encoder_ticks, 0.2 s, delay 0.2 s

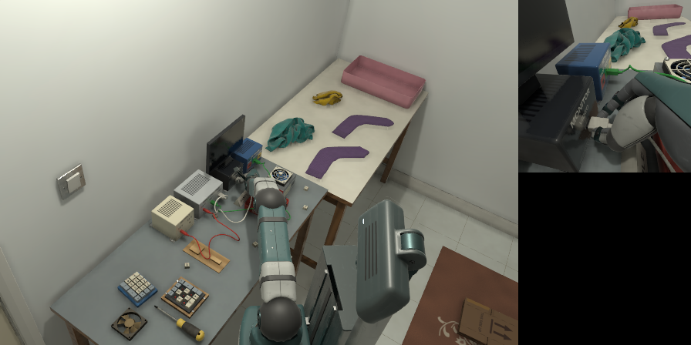R joints 90 70 63 -6 60, 90 -803 48, 52 -47 -71, -70 -71 -4, 4, tips 12 33 123, 16 61 125, 7 45 63. Torso joints 617. Base. Camera 278 588 1388, -14 -72 -68, -99 9 10
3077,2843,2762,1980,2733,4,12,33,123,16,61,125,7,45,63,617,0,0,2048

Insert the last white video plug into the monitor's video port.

3068,2855,2745,1980,2744,0,18,64,110,21,29,109,7,45,63,617,0,0,2048
